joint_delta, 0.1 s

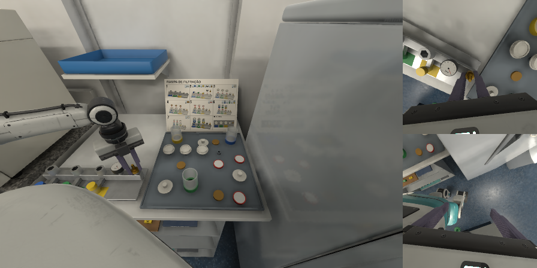R joints -8 113 70 141 152 -102 75, 161 -243 1179, 0 0 -100, 0 -100 0, 128. L joints 91 103 -97 130 86 -85 95, 273 431 934, 0 0 -100, 93 -38 0, 25. Torso joints 397. Base. Head 31 40. Camera 143 45 1376, 65 40 -64, 52 -85 0

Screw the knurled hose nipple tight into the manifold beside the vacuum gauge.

R500500500501500500501500 L482502515503501505241475 B500500500
